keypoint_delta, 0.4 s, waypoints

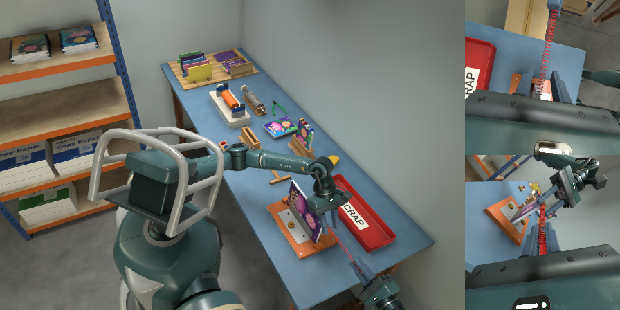R 378 915 452, -41 -1 91, 27 -96 11, 12. L 323 905 570, 22 85 -48, -91 0 -41, 32. Base. Camera 1898, 0 71 71, 100 0 0

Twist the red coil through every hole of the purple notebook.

R501500501487486494511517505 L494500516456500478543501518 B500500500
